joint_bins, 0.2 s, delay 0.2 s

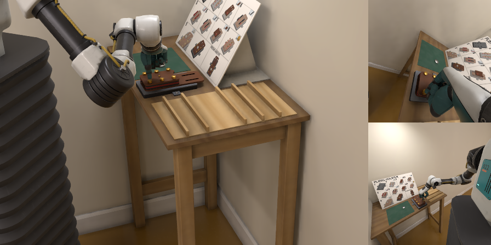R joints -18 47 125 44 -60 2, 368 -318 61, 0 0 -100, 92 40 0, 0, tips 21 44 80, 17 47 124, 6 44 74, -10 40 66, -22 39 60. Torso joints 438. Base. Camera -1104 -1148 851, 78 38 -50, 42 -91 -4

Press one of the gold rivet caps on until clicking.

127 125 125 127 131 124 0 128 128 128 128 127 128 128 128 128 128 128 128 128 128 128 128 128 128 128
